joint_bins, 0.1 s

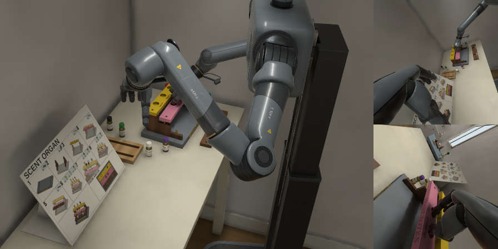R joints -32 39 -3 110 78 -31 -94, 384 -350 128, 49 -12 -86, 47 87 15, 4, tips 16 32 123, 25 60 125, 6 45 64, -14 42 57. L joints 7 59 22 127 101 -99 -28, 432 303 521, 1 0 -100, -36 93 -1, 96, tips 17 13 122, 29 -106 123, 6 -107 125, -18 -107 121. Torso joints 924. Base. Camera 256 1427 1308, 3 -80 -59, -100 -7 4

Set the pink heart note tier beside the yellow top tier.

129 128 128 126 129 128 126 0 128 128 128 128 128 128 128 128 128 128 128 128 128 128 128 128 128 128 128 255 128 128 128 128 128 128 128 128 128 128 128 128 128 128 128 128
